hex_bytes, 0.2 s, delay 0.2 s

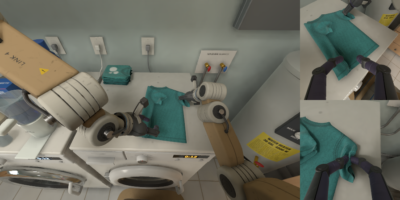R 191 454 453, -8 76 64, 99 0 12, 0, tips 0 -9 144, 0 7 143. L 4 385 249, 48 73 48, 71 -1 -70, 30, tips 0 23 146, 0 -23 147. Base. Head 3 46. Camera 478, 0 72 69, 100 0 0

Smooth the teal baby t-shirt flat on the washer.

893768791800800800FFF800800800800800800800800800800800800C37800800800800800800800800800800800
